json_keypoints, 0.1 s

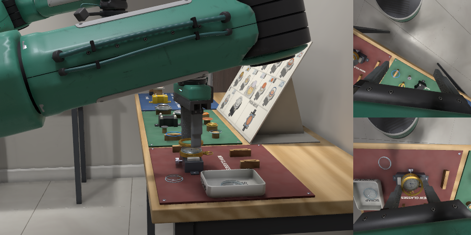R 558 -12 64, 0 0 -100, 20 98 0, 53. L 491 246 183, 0 0 -100, 0 100 0, 110. Camera 72 -802 329, 48 85 -23, 87 -49 0
{"right": {"points": [558.1, -12.3, 184.3, 551.0, -47.5, 64.2, 565.7, 23.8, 64.4]}, "left": {"points": [491.1, 246.0, 303.4, 491.0, 310.8, 183.3, 491.0, 180.8, 183.5]}}

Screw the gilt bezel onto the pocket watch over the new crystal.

{"right": {"points": [557.1, -16.6, 174.4, 551.5, -49.3, 54.3, 562.7, 16.7, 54.5]}, "left": {"points": [491.6, 246.2, 303.0, 491.5, 311.1, 183.0, 491.5, 181.1, 183.1]}}
